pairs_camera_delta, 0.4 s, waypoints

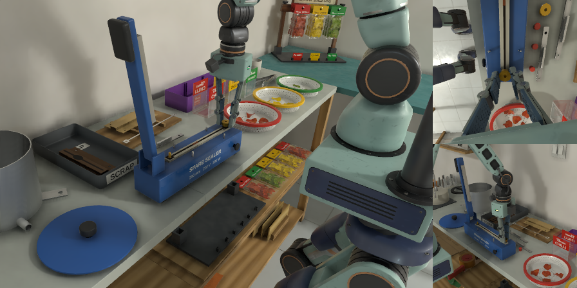R 27 -72 996, -7 87 49, -92 -24 30, 23. Base. Camera 1307, 7 -87 -49

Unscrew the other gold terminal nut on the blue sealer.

position x=+0 y=-2 z=+1 rotation rx=+3.4 ry=-43.8 rz=-24.5 grip=-4 | base forward=+0 left=+0 turn_left=+0.0
